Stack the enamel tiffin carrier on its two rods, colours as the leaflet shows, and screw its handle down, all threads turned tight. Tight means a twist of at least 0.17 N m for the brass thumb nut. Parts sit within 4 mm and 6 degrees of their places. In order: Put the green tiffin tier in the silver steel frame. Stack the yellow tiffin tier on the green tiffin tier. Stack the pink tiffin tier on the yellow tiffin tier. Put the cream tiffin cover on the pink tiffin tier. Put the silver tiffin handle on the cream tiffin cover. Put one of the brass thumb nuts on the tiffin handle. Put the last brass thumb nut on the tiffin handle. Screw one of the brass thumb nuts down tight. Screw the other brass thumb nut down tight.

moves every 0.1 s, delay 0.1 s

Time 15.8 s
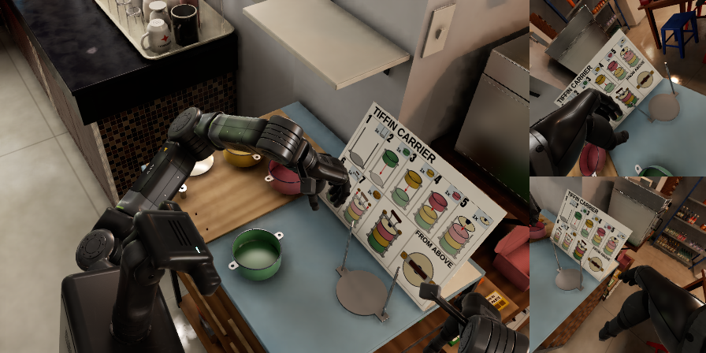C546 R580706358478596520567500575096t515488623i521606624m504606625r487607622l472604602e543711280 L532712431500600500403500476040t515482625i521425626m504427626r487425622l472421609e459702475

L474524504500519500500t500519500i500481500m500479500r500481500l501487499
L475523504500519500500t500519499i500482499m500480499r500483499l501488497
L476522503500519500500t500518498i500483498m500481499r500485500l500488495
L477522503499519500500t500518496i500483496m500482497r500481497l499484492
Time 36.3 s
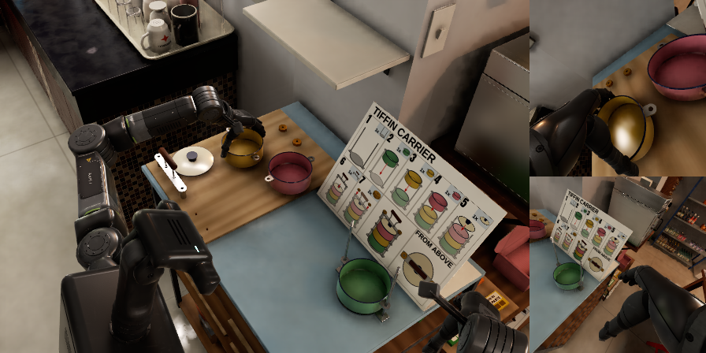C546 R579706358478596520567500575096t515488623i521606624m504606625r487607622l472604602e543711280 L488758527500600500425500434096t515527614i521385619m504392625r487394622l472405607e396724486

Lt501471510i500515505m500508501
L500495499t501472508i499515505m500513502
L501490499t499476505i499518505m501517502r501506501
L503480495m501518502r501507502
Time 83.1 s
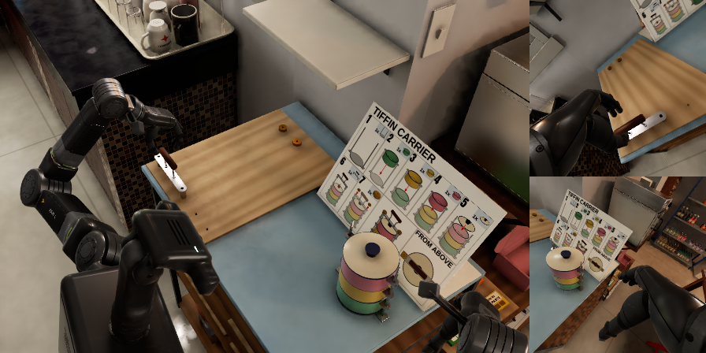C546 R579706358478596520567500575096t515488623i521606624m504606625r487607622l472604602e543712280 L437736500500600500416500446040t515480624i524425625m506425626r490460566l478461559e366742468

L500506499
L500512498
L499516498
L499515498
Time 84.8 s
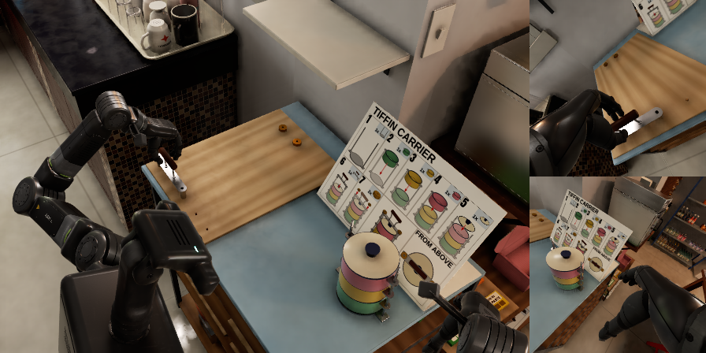C546 R579706358478596520567500575096t515488623i521606624m504606625r487607622l472604602e543712280 L438745500500600500416500446022t515473624i524436625m506437626r490460566l478461559e362746463

Lt500496500i500505500m500506499
Lt500496500i500505500m500506499
Lt500501500i500505500m500501500
Li500505500
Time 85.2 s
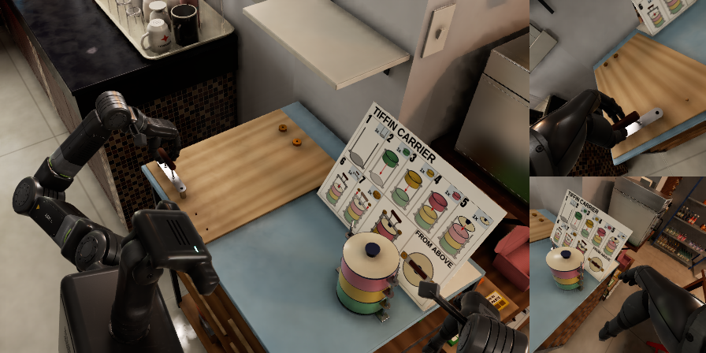C546 R579706358478596520567500575096t515488623i521606624m504606625r487607622l472604602e543712280 L438745500500600500416500446016t515472625i524441626m506441626r490460566l478461559e362746463

Lt500497499i500501499m500502499
Lt501483496i499505498m500507497r500500498l501500499
Lt503470490i497511495m499513494r500500497l501500497
Lt504464485i497516493m499517491
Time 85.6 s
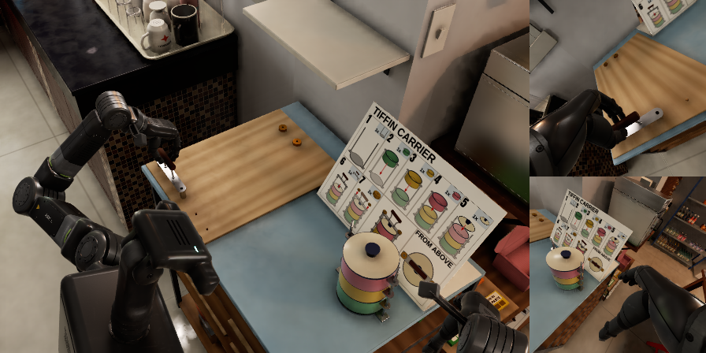C546 R579706358478596520567500575096t515488623i521606624m504606625r487607622l472604602e543712280 L438745500500600500416500446013t515470624i524442625m506442625r490460565l479461558e362746463

L499498499t504466485i497517492r500500497
L499493499i497518492m498518490r500500497l501499497e506499505
L501486498i496517493
L506478495r500500497
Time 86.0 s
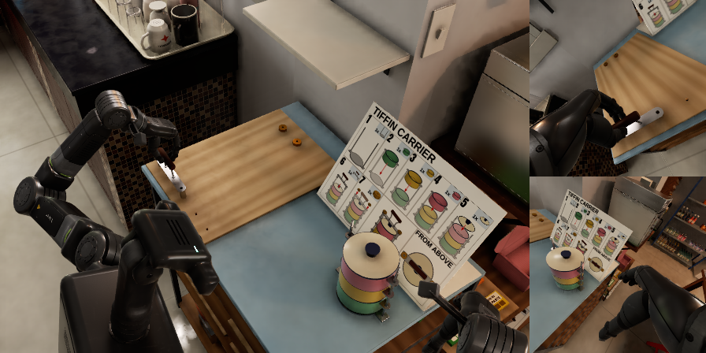C546 R579706358479596520567500575096t515488623i521606624m504606625r487607622l472604602e543711280 L437743500500600500416500446012t516469624i525443625m504443625r490460561l479460555e364746465

L512474491m501517491r500499497l500500498
L524472483500500501500
L534472475
L542473470t502465484r500499498l500499499
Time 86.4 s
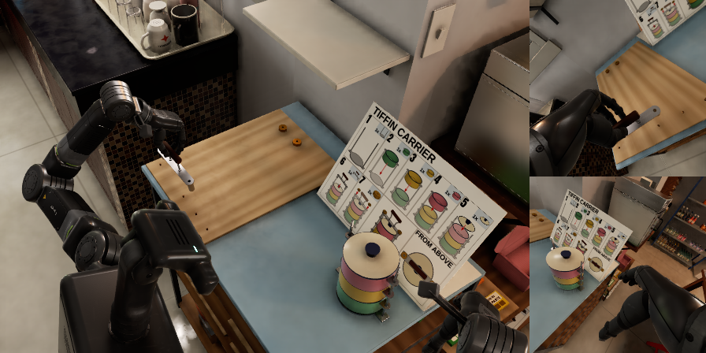C546 R579706358479596519567500575096t515488623i521606624m504606625r487607622l472604602e543711280 L446732494499600500416499446011t517470625i525443625m501445624r490459558l479460553e370737472

L543476469
L544478468
L543479468r499499499l500499499
L544479468
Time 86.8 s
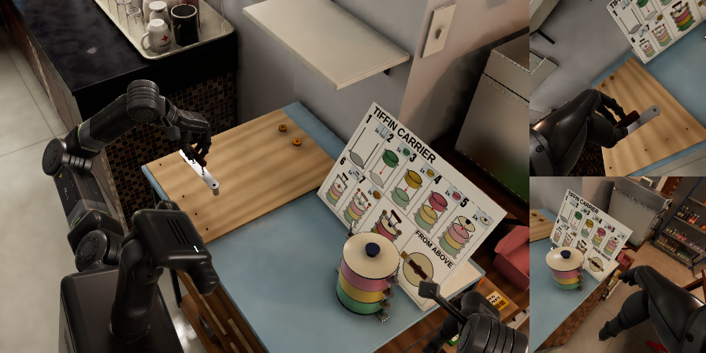C546 R579706358478596519567500575096t515488623i521606624m504606625r487607622l472604602e543711280 L464724482499600500416499445011t517470625i525443625m501445624r490458557l479459552e385725482

L544480468
L544481468t501465484i495517492m504516491r500499499e545466510
L544482468499500500500e547465506
L544481467e550465502
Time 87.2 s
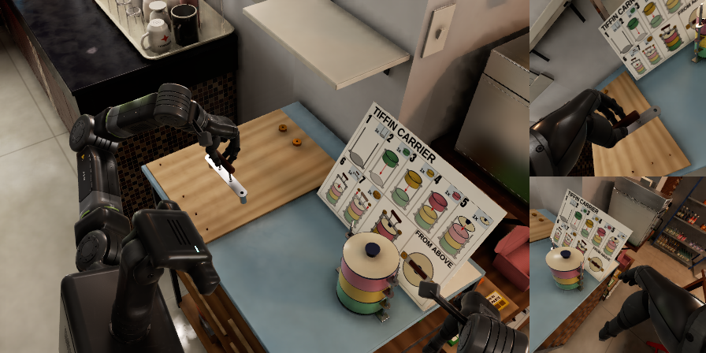C546 R579706358478596519567500575096t515488623i521606624m504606625r487607622l472604602e543711280 L482717469499600499416499445011t516470624i525443625m507444625r490457556l478458551e403711486

L544482467t500465484m498514493e550467498
L545483467e550467493
L544483468500500500500
L545484467
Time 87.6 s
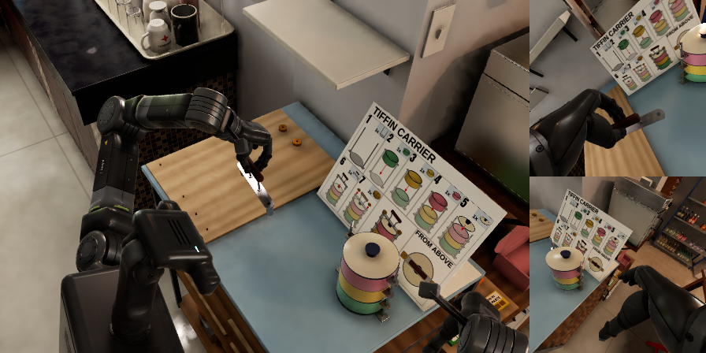C546 R579706358478596519567500575096t515488623i521606624m504606625r487607622l472604602e543711280 L501710456498600499416498445011t512469624i524444624m508442626r490457556l478458551e424698484

L544484467t506466484i496515493m497517491
L544485467
L543485468
L543485467t507466485m500519490e543480473
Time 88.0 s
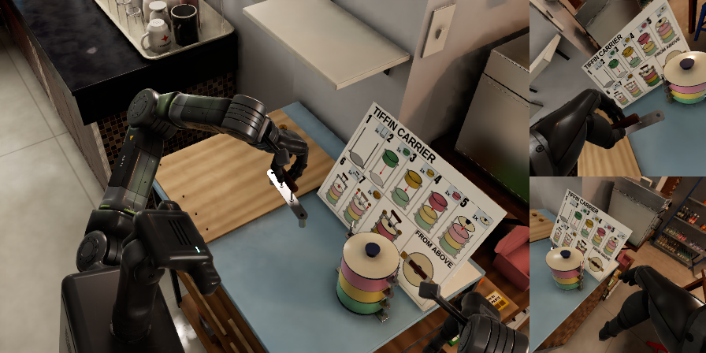C546 R579706358478596520567500575096t515488623i521606624m504606625r487607622l472604602e543711280 L519705443498600499416497446011t512469624i523443625m505442626r490457556l478458551e444689476

L544485467e541480469
L544486467500500500500e541483466
L544487467e541487463
L543488466e539489460
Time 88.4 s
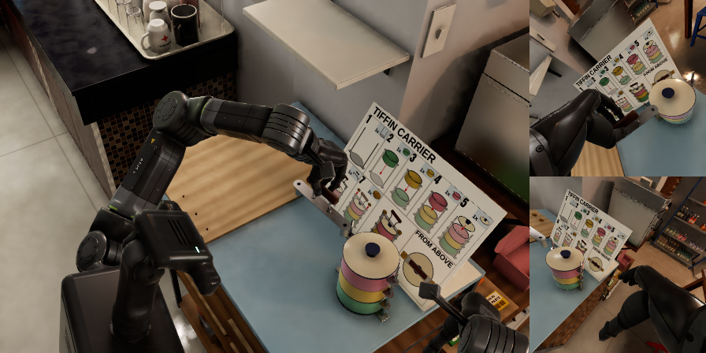C546 R579706358478596520567500575096t515488623i521606624m504606625r487607622l472604602e543711280 L538699430497600499416497445011t516470624i522442625m500445625r490457556l478458551e461681462

L543488467499501499500e537490457
L541488468
L537490471500500499500t502465484i498518492m504516490
L528493477
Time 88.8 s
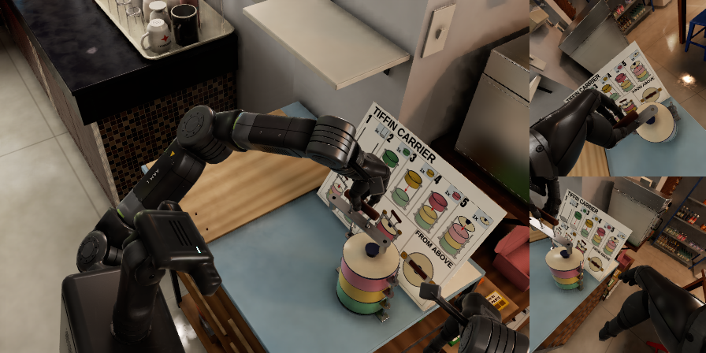C546 R580706358478596520567500575096t515488623i521606624m504606625r487607622l472604602e543711280 L555695416497600498416496446011t516470624i523442625m502445625r490457556l478458551e474678444

L518495485
L508496494t501465484i496517493m498514493
hold
hold
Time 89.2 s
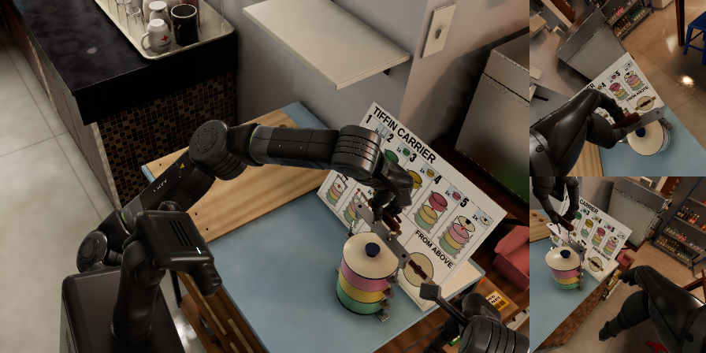C546 R580706358478596520567500575096t515488623i521606624m504606625r487607622l472604602e543711280 L560695412497600498416496446011t513469624i522444625m509442625r490457556l478458551e478678437

hold
Lt507466485i498516493m496517491
hold
hold
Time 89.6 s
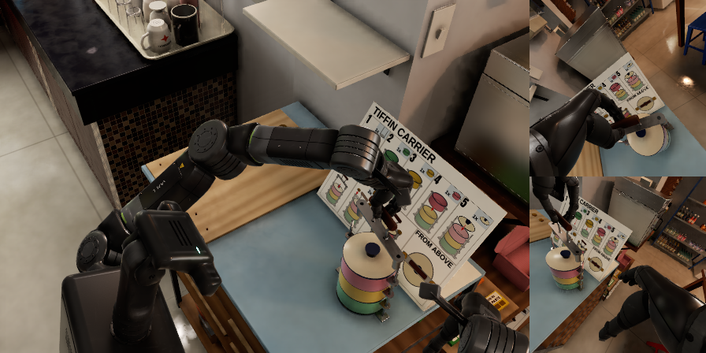C546 R580706358478596520567500575096t515488623i521606624m504606625r487607622l472604602e543711280 L560695412497600498416497446011t511469624i522444625m509442626r490457556l478458551e478678438

L497498502
Lt509466485m496518490
hold
hold
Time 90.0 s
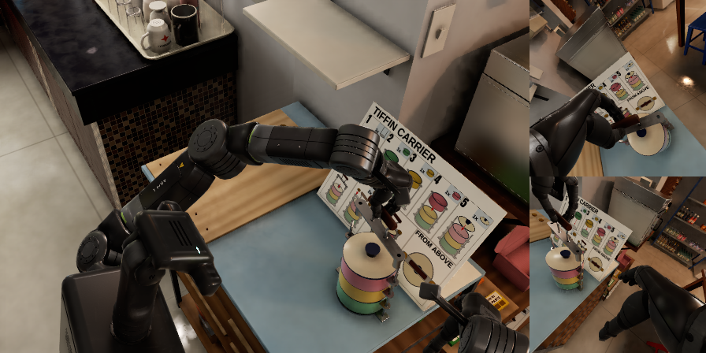C546 R580706358478596520567500575096t515488623i521606624m504606625r487607622l472604602e543711280 L560695413497600498416497446011t512469624i522444625m509442626r490457556l478458551e478678438

L499499500499498501500
L499499500499495501500
L499499500499492502500
L499498500499491502500t509466484m496518490
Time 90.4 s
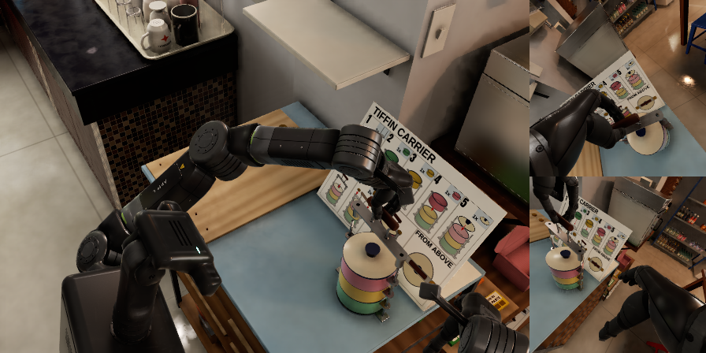C546 R580706358478596520567500575096t515488623i521606624m504606625r487607622l472604602e543711280 L560695413496600497420495441011t513469624i522444625m509442625r490457556l478458551e479678436

L499498500498492502500
L499498500499494502500
L499498501499496501500
hold
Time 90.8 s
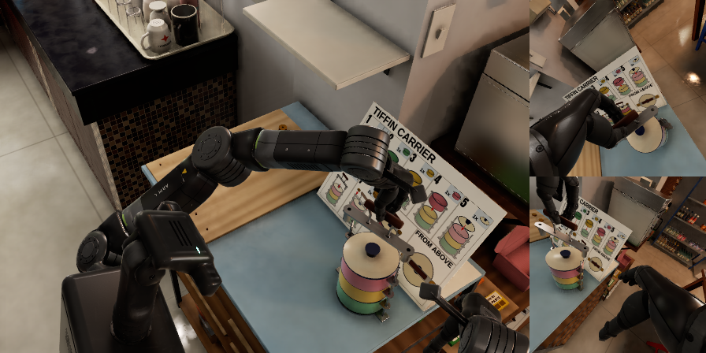C546 R580706358478596520567500575096t515488623i521606624m504606625r487607622l472604602e543711280 L560695412493600494425491434011t517469624i521442625m507444625r490457556l478458551e481678432

L498499501
Lt503466484m498516491
hold
L498498501500502500500
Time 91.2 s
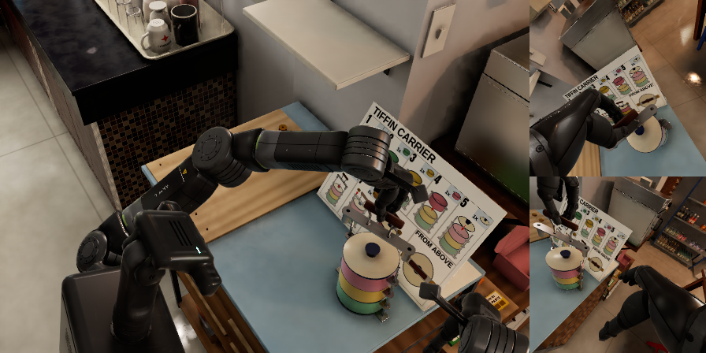C546 R580706358478596520567500575096t515488623i521606624m504606625r487607622l472604602e543711280 L560695412494600494426491434011t518470624i522442625m510444625r490457556l478458551e481678432

L498498501499504500500
L498498501498507499500
L498498501498510499500t501465485i499517493
L498498501498511499500
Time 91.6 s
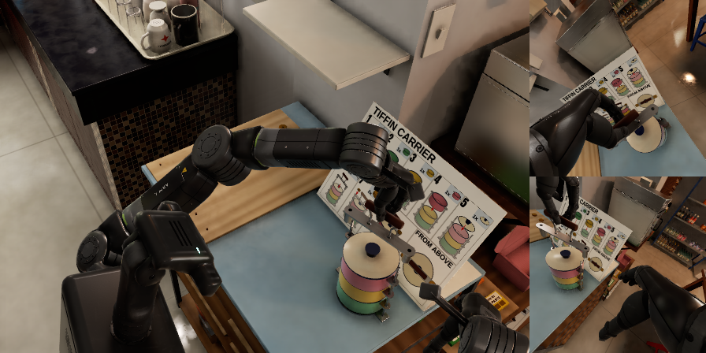C546 R580706358478596520567500575096t515488623i521606624m504606625r487607622l472604602e543711280 L560695412494600493420491441011t518469624i522442625m509444625r490457556l478458551e480678435

L498499501497511499500
L498499501497511499500
L498499502497511498500t504464484i496514494m495517490e498503511
L498498501498510498500
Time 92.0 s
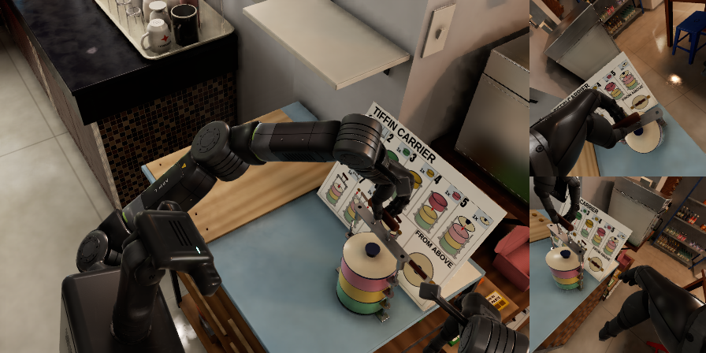C546 R580706358478596520567500575096t515488623i521606624m504606625r487607622l472604602e543711280 L560695413494599491413490452011t515470624i525444625m510443625r490457556l478458551e479680439

L498498501498509499500
L498498500498506499500
hold
hold
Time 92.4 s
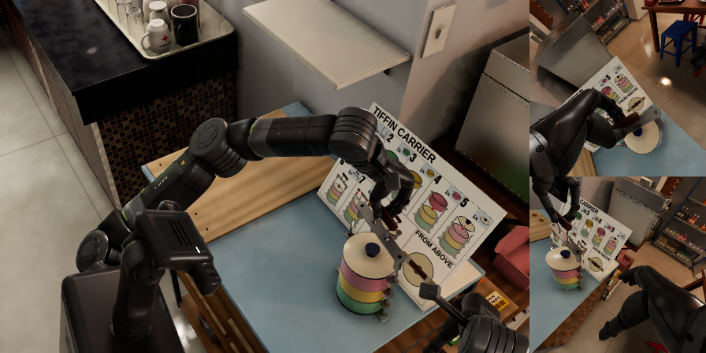C546 R580706358478596520567500575096t515488623i521606624m504606625r487607622l472604602e543711280 L560695413494599489408490462012t515470624i523444625m508443625r490457556l478458551e478681442

hold
L498499501500498501500
L499499501501497501500
L499499501501496501500
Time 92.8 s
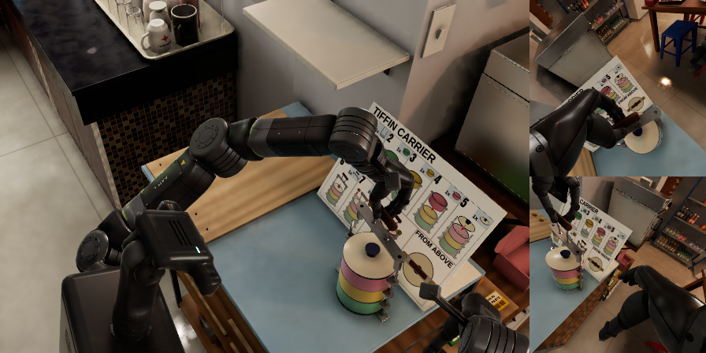C546 R580706358478596520567500575096t515488623i521606624m504606625r487607622l472604602e543711280 L560695413494599489409490460012t515470624i523444625m508443625r490457556l478458551e478681442

L499499501501495501500
L498499501500495502500t506464484
L498499500500496502500
L498499500500496501500
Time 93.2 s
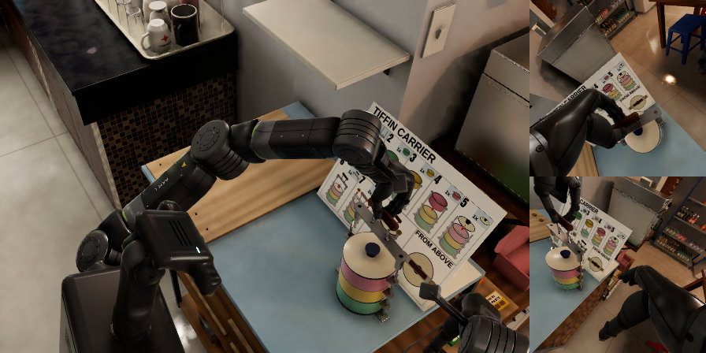C546 R580706358478596520567500575096t515488623i521606624m504606625r487607622l472604602e543711280 L560695413492599489412488455012t515470624i523444625m508444625r490457556l478458551e479680439

L499499501501495501500
L498498501501495501500
L498499500501495501500
L498499501500496501500
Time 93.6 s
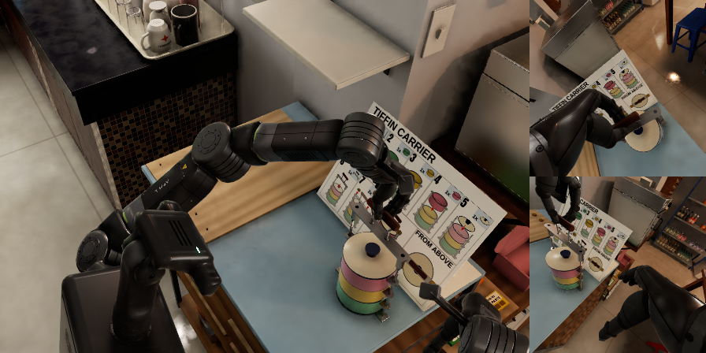C546 R580706358478596520567500575096t515488623i521606624m504606625r487607622l472604602e543711280 L560695413491599490415487449012t515470624i523443625m508444625r490457556l478458551e480680437

L499500501500496501500
L499503501500497501500
L498506500
L498508500
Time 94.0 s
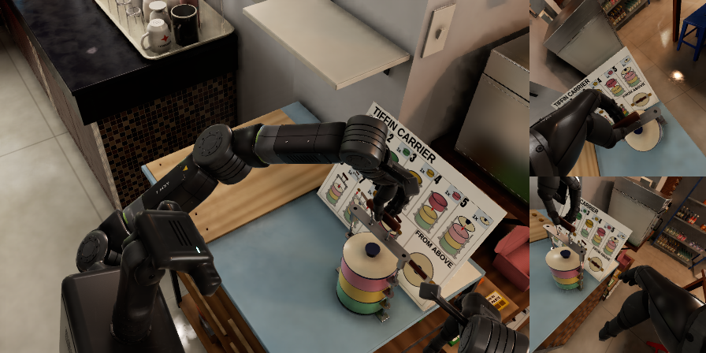C546 R580706358478596520567500575096t515488623i521606624m504606625r487607622l472604602e543711280 L561697413490599489417486445012t515470624i524443625m508444625r490457556l478458551e480680437

L498507501
hold
L498500501
hold
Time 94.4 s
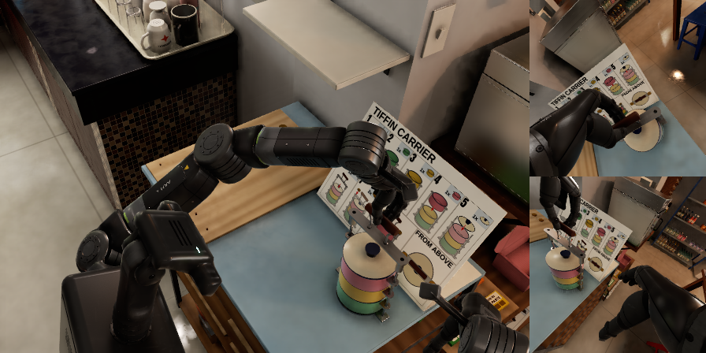C546 R580706358478596520567500575096t515488623i521606624m504606625r487607622l472604602e543711280 L560699413490599489417486445012t515470624i524443625m508444625r490457556l478458551e480681438

hold
L498501500
L498503501500501500500
L498504501
L498503500500501500500
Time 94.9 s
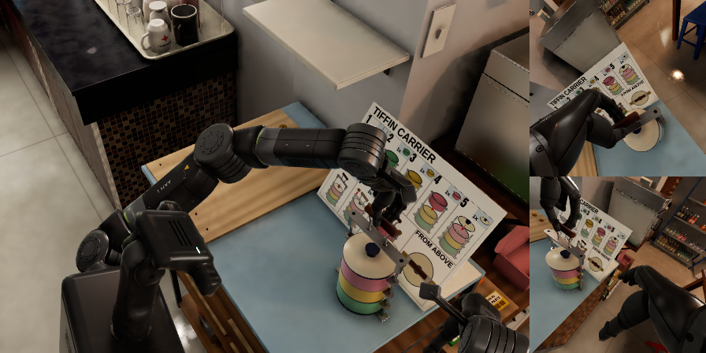C546 R580706358478596520567500575096t515488623i521606624m504606625r487607622l472604602e543711280 L560700413490599489417486446012t515470624i524443625m508444625r490457556l478458551e481682439

L498504500t507464484i498513495m497518490
L498505500
L499505501e499501502
L499505501m500515492
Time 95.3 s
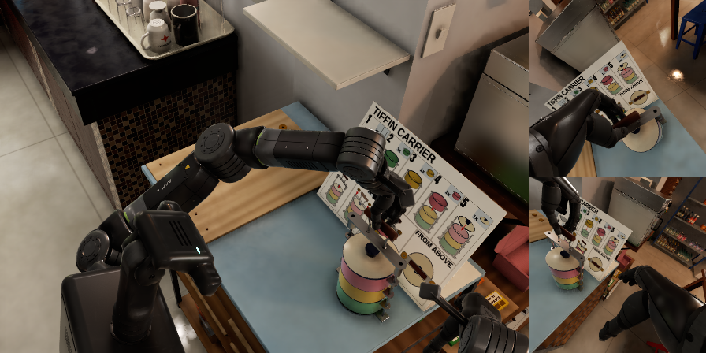C546 R580706358478596520567500575096t515488623i521606624m504606625r487607622l472604602e543711280 L561703413490599490417486447011t517470624i525443625m504444625r490457556l478458551e480683441

L498503502500500500500
hold
L498502503t503465484m503513494
hold
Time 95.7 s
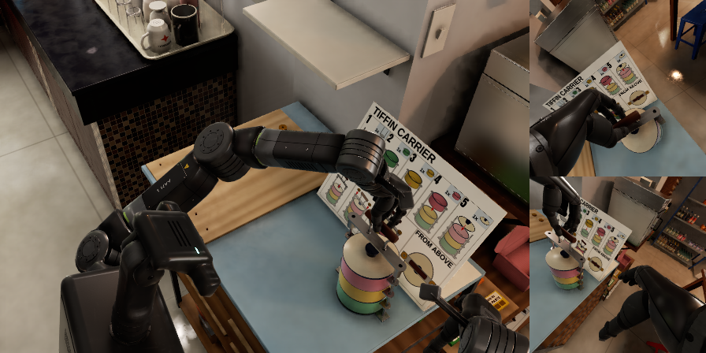C546 R580706358478596520567500575096t515488623i521606624m504606625r487607622l472604602e543711280 L561704412490599490416486447011t518470624i525443626m502444625r490457556l478458551e480683441

hold
L498496502t501465484i496515493m502515492
L498492501
L498488500
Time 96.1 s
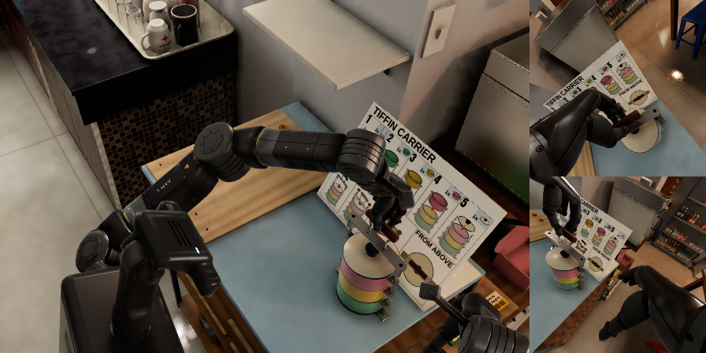C546 R580706358478596520566500575096t515488623i521606624m504606625r487607622l472604602e543711280 L561703413490599490417486447011t518469624i525442625m506443625r490457556l478458551e480682440

L498487498t500466484i496515494m499517491
L498490498
hold
hold
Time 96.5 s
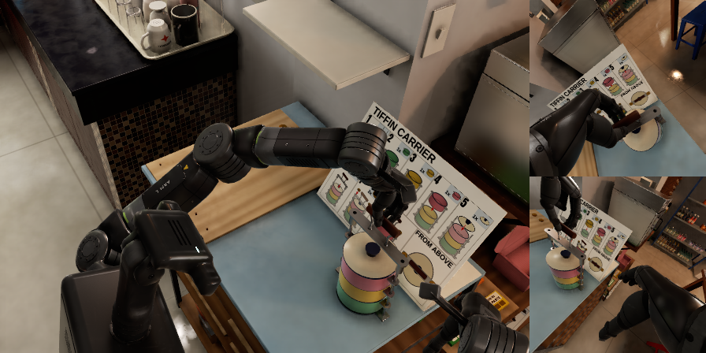C546 R580706358478596520567500575096t515488623i521606624m504606625r487607622l472604602e543711280 L561699412490599490417486447011t517469624i524442625m506443625r490457556l478458551e480681438

hold
L498501502499500499500
L497502503498501498500
L497503504497501498500
L497503504497500499500
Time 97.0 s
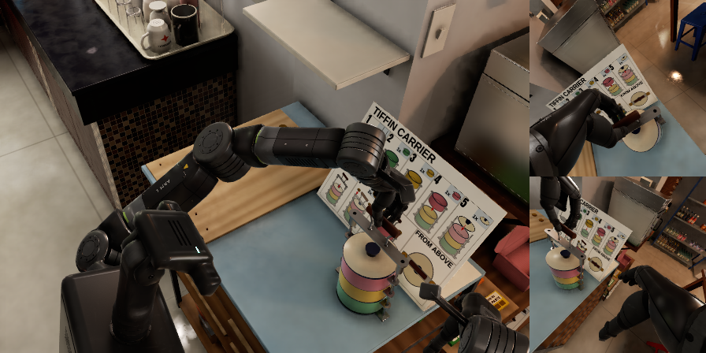C546 R580706358478596520567500575096t515488623i521606624m504606625r487607622l472604602e543711280 L560700413491599488416487448011t517469624i524442625m506443625r490457556l478458551e479682441

L498503503
L499502501
L499501502
L497500502t500466485
